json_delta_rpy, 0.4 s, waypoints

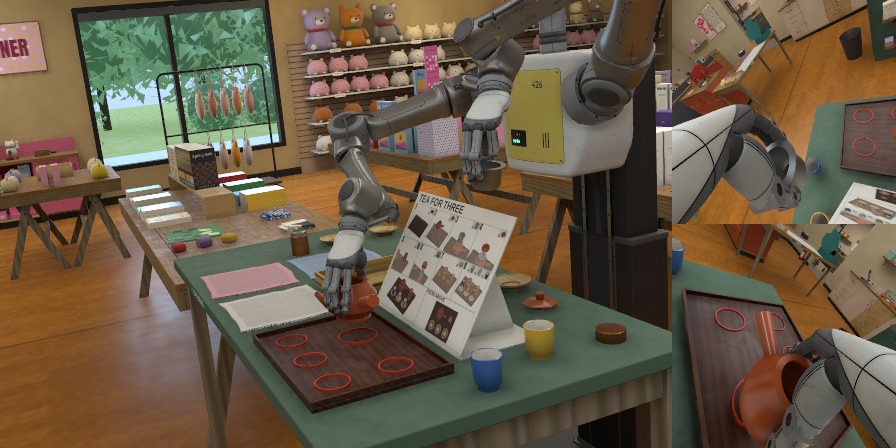R 640 37 96, 0 -1 -100, 75 66 -1, 104, tips 8 -16 131, 26 114 134, 7 111 136, -11 107 132. L 451 280 372, 0 0 -100, -76 -64 0, 50, tips 13 -19 134, 26 -84 135, 7 -87 135, -11 -47 60. Base. Camera 1173 1424 593, -34 -92 -21, -92 37 -11

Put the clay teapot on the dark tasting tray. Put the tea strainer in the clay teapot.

{"right": {"position": {"x": -0.1, "y": 18.2, "z": -26.9}, "rotation": {"roll": 0.3, "pitch": -0.3, "yaw": 0.0}, "grip": 0.94, "thumb": {"thumb_x": -4.0, "thumb_y": 25.0, "thumb_z": 4.0}, "index": {"index_x": -2.8, "index_y": -17.8, "index_z": 4.1}, "middle": {"middle_x": 0.7, "middle_y": -9.4, "middle_z": 1.0}, "ring": {"ring_x": 0.1, "ring_y": -3.9, "ring_z": 1.0}}, "left": {"position": {"x": -0.1, "y": 0.0, "z": 0.2}, "grip": 0.34, "thumb": {"thumb_x": -1.0, "thumb_y": -9.9, "thumb_z": -1.0}, "index": {"index_x": -1.0, "index_y": 3.2, "index_z": -0.4}, "middle": {"middle_x": -0.2, "middle_y": 6.1, "middle_z": -1.0}, "ring": {"ring_x": 0.0, "ring_y": -0.1, "ring_z": 0.0}}, "base": {"forward": 0.2, "left": 0.0, "turn_left": 0.0}}
